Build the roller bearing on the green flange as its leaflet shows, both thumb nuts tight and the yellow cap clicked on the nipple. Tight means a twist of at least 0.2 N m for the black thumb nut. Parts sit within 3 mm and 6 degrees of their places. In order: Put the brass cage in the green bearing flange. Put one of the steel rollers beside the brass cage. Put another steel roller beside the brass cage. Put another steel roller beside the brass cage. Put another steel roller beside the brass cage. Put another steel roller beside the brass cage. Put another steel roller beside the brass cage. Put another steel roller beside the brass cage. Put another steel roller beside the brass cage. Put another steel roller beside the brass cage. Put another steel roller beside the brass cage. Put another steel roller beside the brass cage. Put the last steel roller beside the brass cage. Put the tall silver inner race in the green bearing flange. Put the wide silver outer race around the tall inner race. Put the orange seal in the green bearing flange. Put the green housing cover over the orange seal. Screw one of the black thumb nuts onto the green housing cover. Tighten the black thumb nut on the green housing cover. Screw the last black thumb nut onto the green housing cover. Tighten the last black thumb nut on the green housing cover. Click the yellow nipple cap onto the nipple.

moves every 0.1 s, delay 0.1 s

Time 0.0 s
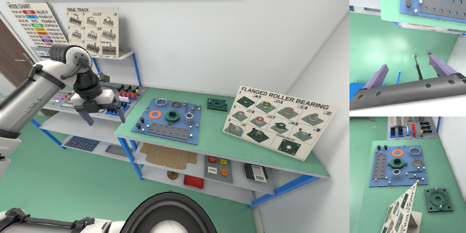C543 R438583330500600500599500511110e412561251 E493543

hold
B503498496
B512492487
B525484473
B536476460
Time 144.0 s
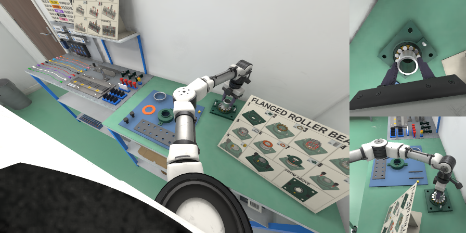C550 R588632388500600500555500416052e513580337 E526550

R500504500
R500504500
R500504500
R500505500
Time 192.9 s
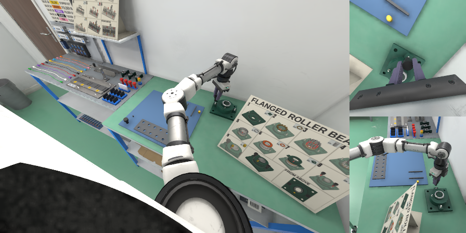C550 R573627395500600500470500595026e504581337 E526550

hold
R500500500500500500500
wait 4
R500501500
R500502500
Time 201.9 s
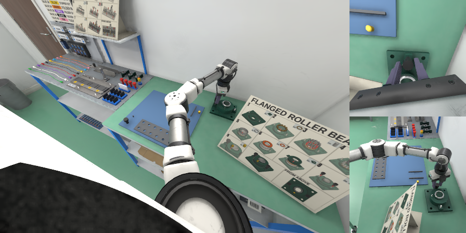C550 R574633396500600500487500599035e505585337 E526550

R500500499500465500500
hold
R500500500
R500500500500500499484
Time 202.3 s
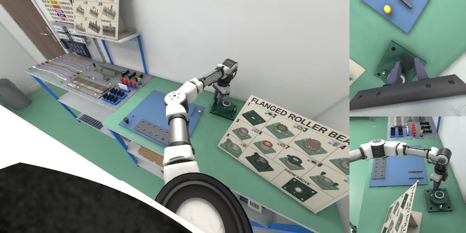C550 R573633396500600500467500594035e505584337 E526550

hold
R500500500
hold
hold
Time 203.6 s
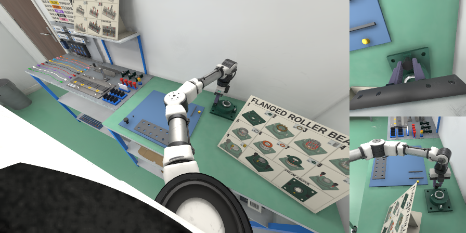C550 R573633396500600500570500571026e505584337 E526550

R501500499500558500500
R500500499500558500500
R500500499500559500500e499497500
R500500499500559500500
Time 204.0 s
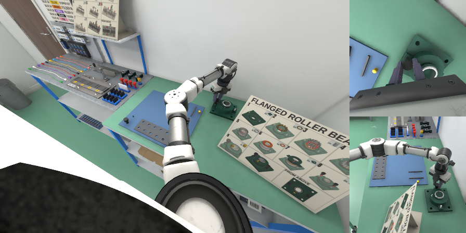C550 R573633396500600500600500498026e505582337 E526550

R500500499500558500500
R500500499500558500500e499496500
R500500499500558500500
R500500499500558500500
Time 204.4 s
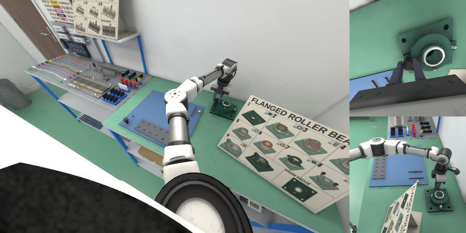C550 R574633396500600500566500425026e505580337 E526550

R500500499500558500500e498499499
R500500499501558500500
R500500499501558500500
R500500499500558500500e498499499
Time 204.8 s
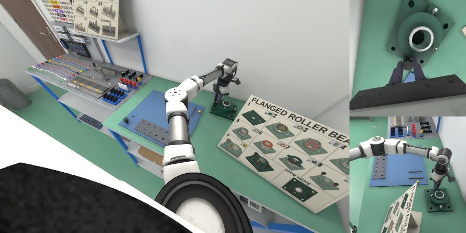C550 R574633396500600500491500400026e505581337 E526550

R500500499500558500500
R500500499500558500500e499496500
R500500499500558500500
R500500500500558500500
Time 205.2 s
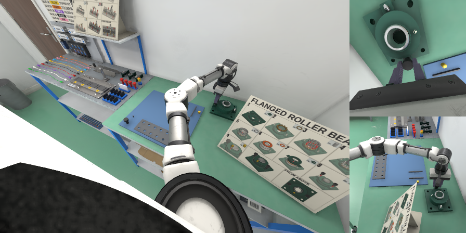C550 R574633396500600500421500438026e505580337 E526550

R500500500500558500500e498499499
R500500500500558499500
R500501500500558500500e499496500
R500500500500558500500
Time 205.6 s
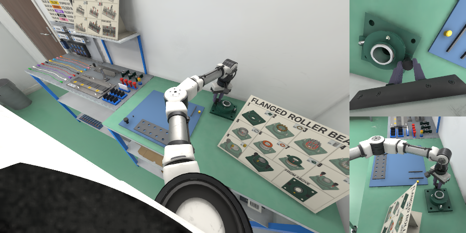C550 R573633396499600500401499516026e505579337 E526550

R500501500500554499500
R500500500500535500500
hold
hold
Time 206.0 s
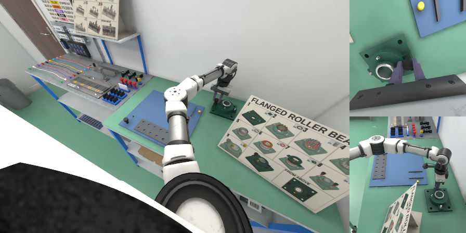C550 R573633396500600500422500562026e504579337 E526550

hold
R501500500500500500515
R501500500500500500509
hold
hold
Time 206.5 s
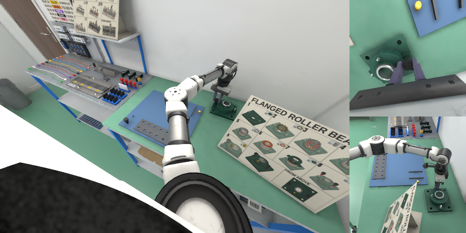C550 R574633396500600500422500562036e505579337 E526550

hold
R499500500
hold
hold
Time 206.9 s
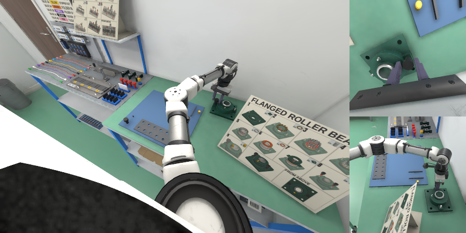C550 R574633396500600500422500562035e504579337 E526550

R500501500500488500500
R500500500500466500500e500499500
R500500500500449499500
R500500500500444500500e500499500
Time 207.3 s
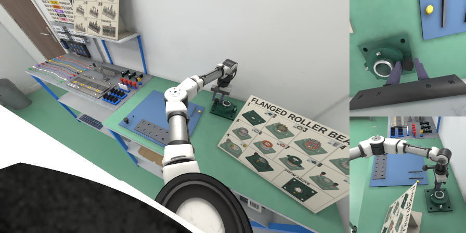C550 R573633396500600500401500516035e504580337 E526550

R500501500500443500500
R500500500500443500500e500500500
R500499500500442500500
R500500500500442500500e500499500
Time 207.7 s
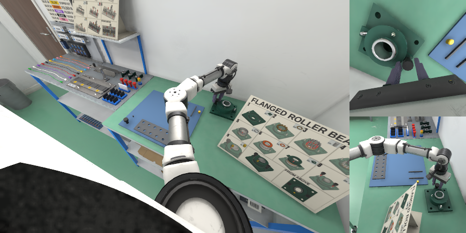C550 R574634396500600500421500439035e504581337 E526550

R500501500500443500500
R500500500500443500500
R500499500500443500500e501502500
R500500499500443500500
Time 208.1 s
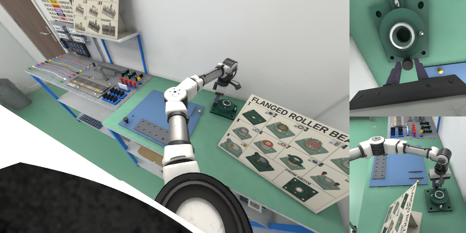C550 R573633396500600500480500402035e504580337 E526550

R500500500500442500500e500498500
R500501500500442500500
R500499501500443500500
R500499500500443499500e499502500
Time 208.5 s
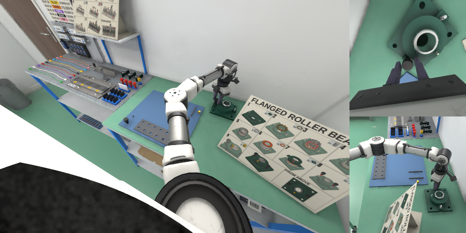C550 R574633396500600500558500418035e505581337 E526550

R500500500500443500500
R500500500500443500500
R500501499499443500500e501503500
R500500500500442500500
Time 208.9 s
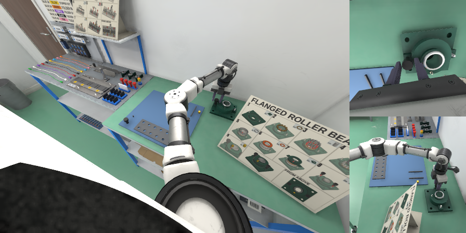C550 R573634395500600500600500496035e505583337 E526550

R500500500500442500500e500501500
R501500500500443500500
R500500500500443500500e500500500
R500500500500443500500
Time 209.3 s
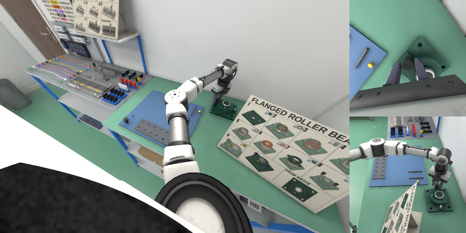C550 R574633395500600500571500570035e505583337 E526550

R500500500500442500500
R500501500500442499500e499504500
R500500500500443500500
R499500500500443500500
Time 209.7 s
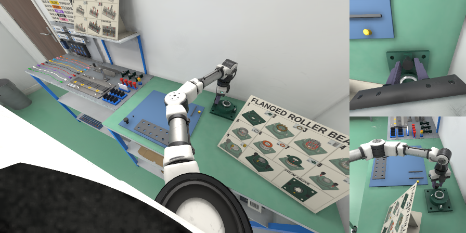C550 R574633396500600500498500600035e505584337 E526550

R500500500500455500500e501503500
R500500500500476500500
hold
hold
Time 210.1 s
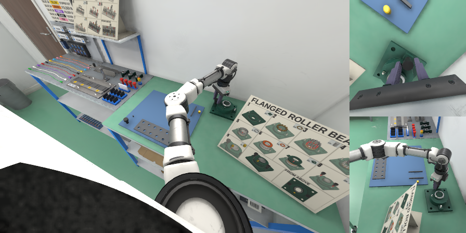C550 R573633396500600500467500594035e505585337 E526550

R500500500500501500484
hold
hold
hold
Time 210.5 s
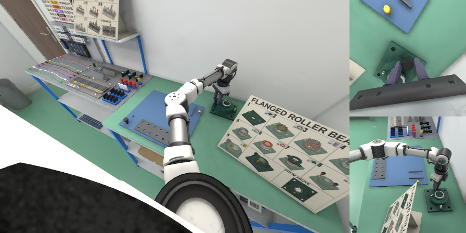C550 R573633396500600500467500594027e505585337 E526550

hold
hold
R501500499500512500500
R501500499500534500500e499497500
R501500499500551500500
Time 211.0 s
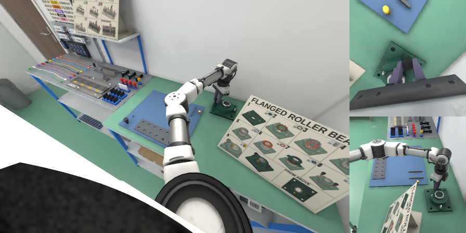C550 R573633396500600500478500598026e505585337 E526550

R500500499500557500500
R500500499500558500500e498496500
R501500499500558500500
R501500499500558500500
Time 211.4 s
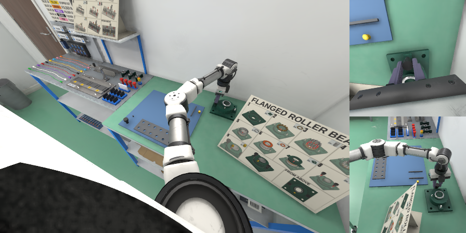C550 R573633396500600500554500584026e505583337 E526550

R501500499500558500500e499496500
R500500499500558500500
R500500499500558500500
R500500499500558500500e499499500
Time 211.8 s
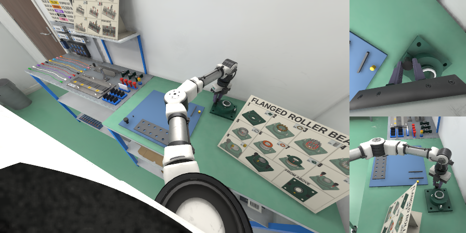C550 R573633396500600500598500518026e505582337 E526550

R500500499500558500500
R500500499500558500500e499497500
R500500499500558500500
R500500499500558500500e499497500
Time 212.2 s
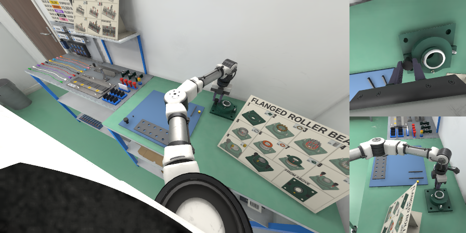C550 R574634396500600500574500433026e505582337 E526550

R500500499500558500500
R500500499500558500500e499497500
R500500499500559500500
R500500499500559500500
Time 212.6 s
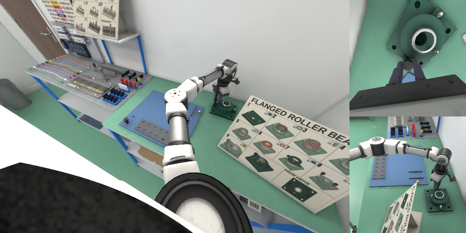C550 R574634396500600500512500401026e505581337 E526550

R500500499500558500500e499497500
R500500499500558500500
R500501499500558500500
R500501499500558500500e499497500
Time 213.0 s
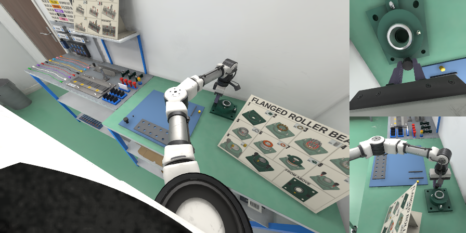C550 R574633396500600500435500424026e505580337 E526550

R500501500500558500500
R500501500500558500500
R500501500500558500500e498499499
R500501500500557500500
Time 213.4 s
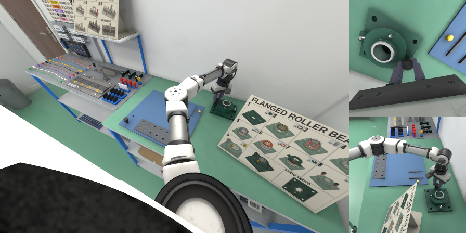C550 R573633396500600500400500506026e505579337 E526550

R500501500500557500500
R500501500500545500500
R500501500500524500500
hold
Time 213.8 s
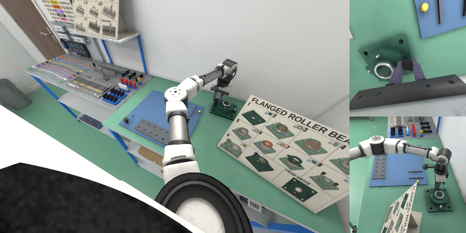C550 R573633396500600500421500561026e505580337 E526550

hold
hold
R501500499500500500514
R501500500500500500509e498497501
Re499498499
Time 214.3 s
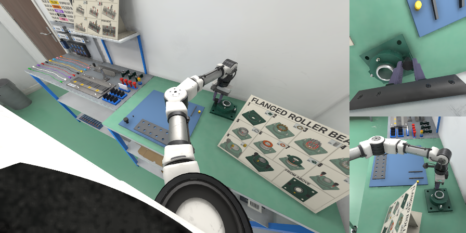C550 R573633396500600500422500562026e505579337 E526550

hold
R500501500
R499501500
R499500500500488500500
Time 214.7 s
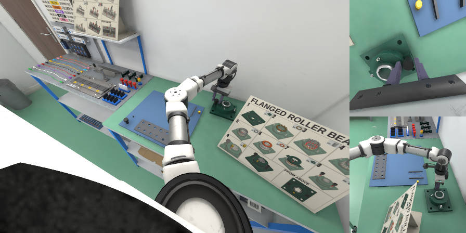C550 R574634396500600500422500562035e505580337 E526550

R500499500500466500500e498499499
R500500500500449500500
R500500500500443500500e498499499
R500500500500443500500
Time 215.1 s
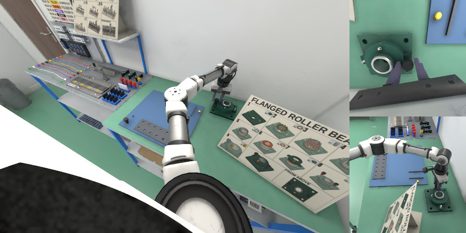C550 R574634395500600500400500506035e504580337 E526550

R500500500500443500500
R500500500500442500500e500503500
R500500500500442500500
R500499500500443500500e501499501
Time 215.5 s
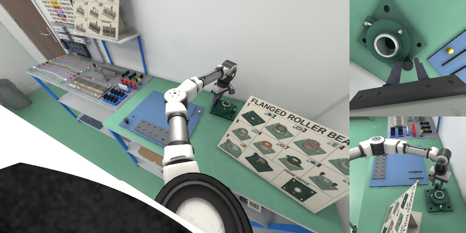C550 R573634395500600500435500424035e504581337 E526550

R500500500500443500500
R500500501500443500500e500499500
R500500500500443500500
R500500500500442500500
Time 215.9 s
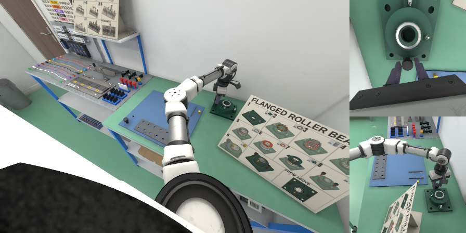C550 R573634396500600500510500401035e504581337 E526550

R500500499500442500500e501501501
R500500500500443500500
R500500500500443500500
R500500500500443500500e501501500
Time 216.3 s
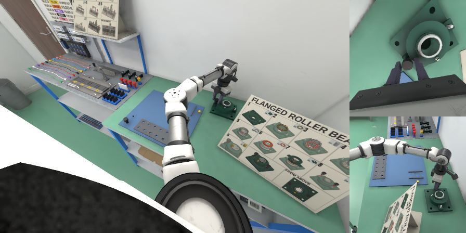C550 R573633396500600500573500432035e504581337 E526550

R500500500499443500500
R500500500500443500500
R500501500500442500500e499502499
R500500500500442500500
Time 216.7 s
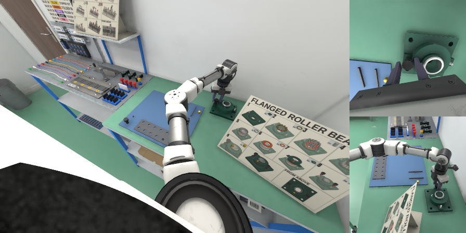C550 R573634396500600500599500517035e505583337 E526550

R500499500500443500500
R501500500500443500500e500503499
R500501500500443499500
R500500500500442500500e500500500
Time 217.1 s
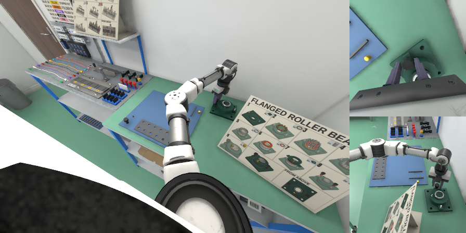C550 R573634396500600500564500577035e505584337 E526550

R500500500500442500500
R500500500500443500500
R500500500500443500500e499502499
R500500500500455500500
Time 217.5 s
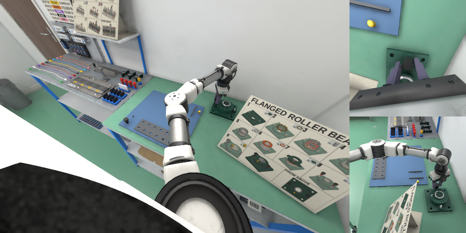C550 R573634396500600500487500599035e505585337 E526550

R500499500500476500500
hold
hold
R500500500500501500484
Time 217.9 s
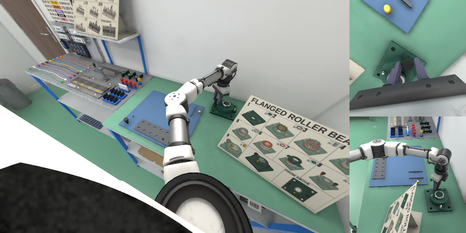C550 R573634396500600500467500594035e505585337 E526550

hold
hold
hold
hold
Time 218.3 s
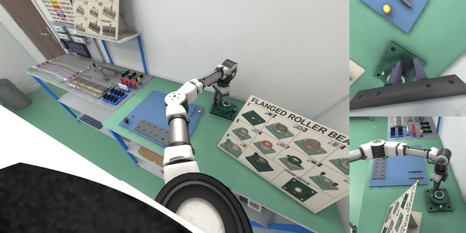C550 R573634396500600500467500594026e505585337 E526550

hold
R500500499500512500500
R501500499500534500500
R501500499500551500500e499497500
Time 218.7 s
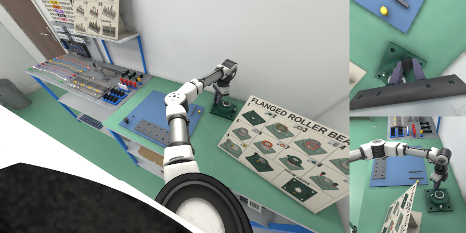C550 R573634396500600500496500600026e505585337 E526550

R501500499500557500500
R500501499500558500500
R500501499500558500500e498496500
R500501499500558500500
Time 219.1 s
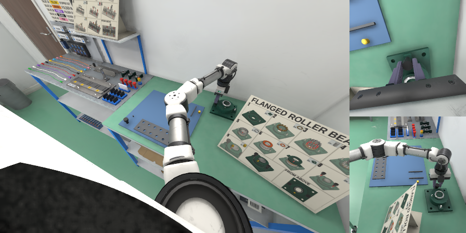C550 R573634396500600500562500578026e505583337 E526550

R501501499500558500500
R501501499500558500500e498498499
R500501499500559500500
R500501499500559500500
